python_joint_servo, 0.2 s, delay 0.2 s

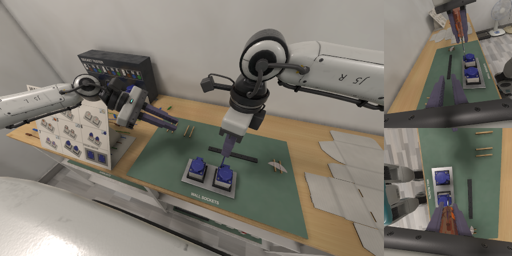R joints 100 17 -87 102 -80 93 9, 387 -12 216, 0 0 -100, 97 -22 0, 25. L joints 48 81 -52 117 -54 48 -69, 431 188 215, 26 -79 -55, -96 -19 -19, 20. Torso joints 377. Base. Camera 145 25 545, 64 21 -74, 31 -95 0
right.servo_j([1.738, 0.288, -1.521, 1.788, -1.392, 1.629, 0.165])
right.gripper.move(0.025)
left.servo_j([0.830, 1.416, -0.916, 2.050, -0.941, 0.831, -1.197])
left.gripper.move(0.020)
torso.move(0.377)
base.move(0.000, 0.000, 0.000)

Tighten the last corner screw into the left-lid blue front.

right.servo_j([1.704, 0.286, -1.483, 1.785, -1.418, 1.664, -0.798])
right.gripper.move(0.000)
